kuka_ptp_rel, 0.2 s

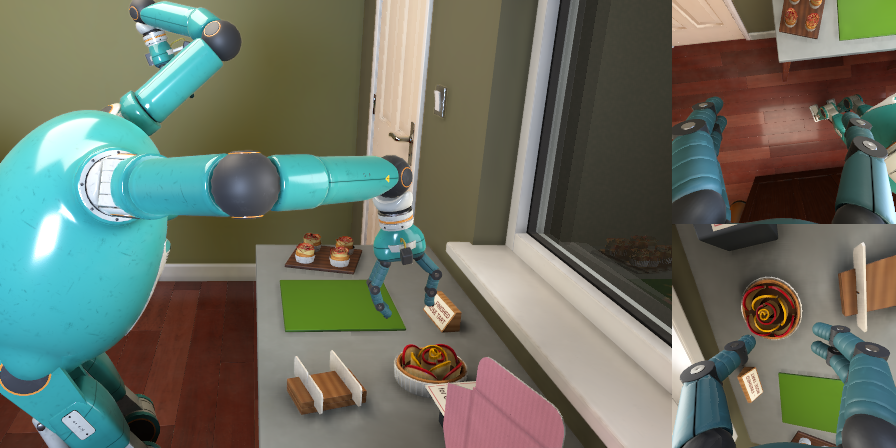R joints 102 95 -79 101 93 -76 -137, 524 -421 159, 19 -6 -98, -96 22 -20, 63, tips 0 -41 146, 12 39 147, -12 39 147. L joints 152 24 67 119 52 115 126, 243 429 416, 35 -14 -93, -38 -92 0, 126, tips 0 75 145, 12 -74 147, -12 -74 147. Torso joints 412. Base. Camera 15 -1357 634, 35 89 -30, 94 -35 5

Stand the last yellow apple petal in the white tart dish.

R: PTP_REL {A1 1.47, A2 3.76, A3 1.97, A4 6.93, A5 -3.39, A6 -0.52, A7 4.40}
R: GRIP(64.5)
L: PTP_REL {A1 -0.03, A2 -0.03, A3 0.01, A4 -0.07, A5 0.06, A6 0.06, A7 0.10}
